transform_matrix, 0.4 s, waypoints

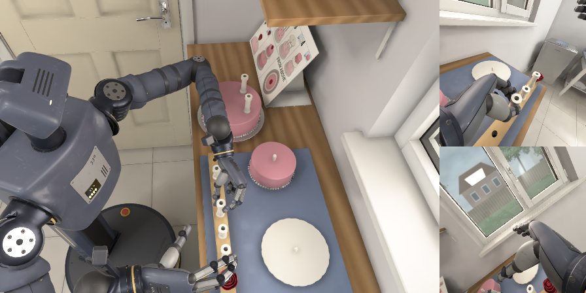R 492 -119 337, 37 91 -21, 92 -32 21, 96, tips 15 -12 123, 21 106 124, 4 106 125, -13 107 122, -28 104 102. L 467 70 118, -15 -72 -68, -98 21 0, 14, tips 15 -30 124, 24 -60 126, 6 -58 125, -10 -40 64, -22 -39 58. Base. Camera 571 -316 980, -16 55 -82, 95 31 2
right matrix: -0.122 0.923 0.366 0.492 0.265 -0.325 0.908 -0.119 0.956 0.207 -0.205 0.337; gripper: 0.096; thumb: 0.015 -0.012 0.123; index: 0.021 0.106 0.124; middle: 0.004 0.106 0.125; ring: -0.013 0.107 0.122; little: -0.028 0.104 0.102
left matrix: -0.146 -0.977 -0.154 0.467 -0.663 0.212 -0.718 0.070 0.735 -0.003 -0.679 0.118; gripper: 0.014; thumb: 0.015 -0.030 0.124; index: 0.024 -0.060 0.126; middle: 0.006 -0.058 0.125; ring: -0.010 -0.040 0.064; little: -0.022 -0.039 0.058
base: 0.000 0.000 0.000

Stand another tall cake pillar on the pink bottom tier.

right matrix: -0.122 0.923 0.366 0.492 0.265 -0.325 0.908 -0.119 0.956 0.208 -0.205 0.337
left matrix: -0.146 -0.977 -0.154 0.468 -0.663 0.212 -0.718 0.070 0.735 -0.003 -0.678 0.140; gripper: 0.000; thumb: 0.017 -0.046 0.120; index: 0.023 -0.052 0.123; middle: 0.006 -0.052 0.123; ring: -0.010 -0.040 0.060; little: -0.020 -0.040 0.055
